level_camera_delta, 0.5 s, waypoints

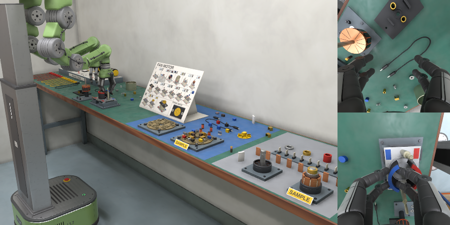R -403 558 2209, 0 100 -1, -79 0 -62, 12, tips 19 -16 145, 18 12 146, -18 12 146, -18 -16 146. L -517 533 2463, 1 100 1, 13 -1 99, 89, tips 18 53 147, 18 -53 146, -18 -53 147, -18 53 147. Base. Camera 641, 0 30 95, 100 2 0

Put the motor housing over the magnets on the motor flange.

R500500500500500500507t500498500i500506501m500507500r500498500 L500500500500500500501t500500500i500500501m500500500r500499501 B500500500
